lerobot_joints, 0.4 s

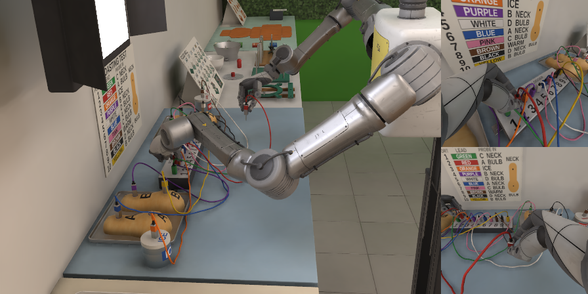R joints 6 98 -45 110 -41 1 173, 508 -418 152, 15 56 -82, 97 -26 0, 1, tips 17 38 134, 18 63 135, 7 48 68, -11 47 60. L joints 50 12 -44 73 51 -50 40, 721 -122 93, -21 -56 -80, -93 36 0, 2, tips 16 -38 135, 17 -63 136, 7 -49 67, -11 -47 60. Torso joints 806. Base. Camera 355 1358 801, 13 -90 -41, -99 -12 -5
{"right_j1.pos": 5.7, "right_j2.pos": 97.9, "right_j3.pos": -45.4, "right_j4.pos": 110.4, "right_j5.pos": -41.4, "right_j6.pos": 1.2, "right_j7.pos": 172.9, "right_grip.pos": 1, "right_thumb_x.pos": 16.6, "right_thumb_y.pos": 38.5, "right_thumb_z.pos": 134.0, "right_index_x.pos": 18.4, "right_index_y.pos": 62.5, "right_index_z.pos": 135.3, "right_middle_x.pos": 7.2, "right_middle_y.pos": 48.4, "right_middle_z.pos": 67.8, "right_ring_x.pos": -10.9, "right_ring_y.pos": 46.8, "right_ring_z.pos": 60.3, "left_j1.pos": 49.6, "left_j2.pos": 11.7, "left_j3.pos": -43.5, "left_j4.pos": 73.4, "left_j5.pos": 51.2, "left_j6.pos": -49.8, "left_j7.pos": 40.2, "left_grip.pos": 2, "left_thumb_x.pos": 16.4, "left_thumb_y.pos": -38.2, "left_thumb_z.pos": 134.9, "left_index_x.pos": 16.9, "left_index_y.pos": -63.3, "left_index_z.pos": 136.2, "left_middle_x.pos": 7.3, "left_middle_y.pos": -48.8, "left_middle_z.pos": 67.1, "left_ring_x.pos": -10.7, "left_ring_y.pos": -47.1, "left_ring_z.pos": 60.1, "t1.pos": 805.8, "forward.pos": 0.0, "left.pos": 0.0, "turn_left.pos": 0.0}

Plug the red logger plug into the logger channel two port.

{"right_j1.pos": 5.9, "right_j2.pos": 97.9, "right_j3.pos": -45.5, "right_j4.pos": 110.4, "right_j5.pos": -41.4, "right_j6.pos": 1.3, "right_j7.pos": 172.9, "right_grip.pos": 0, "right_thumb_x.pos": 19.6, "right_thumb_y.pos": 60.4, "right_thumb_z.pos": 126.0, "right_index_x.pos": 20.9, "right_index_y.pos": 42.1, "right_index_z.pos": 126.4, "right_middle_x.pos": 7.2, "right_middle_y.pos": 47.6, "right_middle_z.pos": 68.3, "right_ring_x.pos": -11.6, "right_ring_y.pos": 46.3, "right_ring_z.pos": 60.1, "left_j1.pos": 49.3, "left_j2.pos": 11.7, "left_j3.pos": -43.6, "left_j4.pos": 73.6, "left_j5.pos": 51.0, "left_j6.pos": -49.7, "left_j7.pos": 40.1, "left_grip.pos": 0, "left_thumb_x.pos": 19.5, "left_thumb_y.pos": -60.5, "left_thumb_z.pos": 126.8, "left_index_x.pos": 21.2, "left_index_y.pos": -40.1, "left_index_z.pos": 127.3, "left_middle_x.pos": 7.2, "left_middle_y.pos": -48.9, "left_middle_z.pos": 67.2, "left_ring_x.pos": -10.7, "left_ring_y.pos": -46.7, "left_ring_z.pos": 60.1, "t1.pos": 805.7, "forward.pos": 0.0, "left.pos": 0.0, "turn_left.pos": 0.0}
